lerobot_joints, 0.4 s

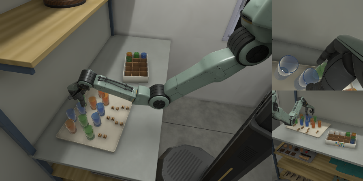R joints -41 41 72 -23 -82 36, 675 438 113, 2 0 -100, 100 4 2, 37, tips 20 18 149, 19 94 150, 8 53 89, -13 49 79. Torso joints 632. Base. Camera -2 673 817, 50 -52 -69, -72 -70 1
{"j1.pos": -41.4, "j2.pos": 40.7, "j3.pos": 72.0, "j4.pos": -23.0, "j5.pos": -81.7, "j6.pos": 35.8, "grip.pos": 32, "thumb_x.pos": 19.6, "thumb_y.pos": 17.9, "thumb_z.pos": 148.8, "index_x.pos": 19.3, "index_y.pos": 94.3, "index_z.pos": 150.3, "middle_x.pos": 8.2, "middle_y.pos": 52.6, "middle_z.pos": 89.2, "ring_x.pos": -13.3, "ring_y.pos": 48.8, "ring_z.pos": 79.4, "t1.pos": 631.9, "forward.pos": 0.0, "left.pos": 0.0, "turn_left.pos": 0.0}

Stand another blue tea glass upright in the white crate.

{"j1.pos": -41.4, "j2.pos": 39.4, "j3.pos": 69.4, "j4.pos": -23.3, "j5.pos": -78.1, "j6.pos": 37.4, "grip.pos": 30, "thumb_x.pos": 19.6, "thumb_y.pos": 20.3, "thumb_z.pos": 148.8, "index_x.pos": 19.3, "index_y.pos": 91.3, "index_z.pos": 150.3, "middle_x.pos": 8.2, "middle_y.pos": 52.6, "middle_z.pos": 89.3, "ring_x.pos": -13.3, "ring_y.pos": 48.8, "ring_z.pos": 78.6, "t1.pos": 631.9, "forward.pos": -0.1, "left.pos": 0.0, "turn_left.pos": 0.0}
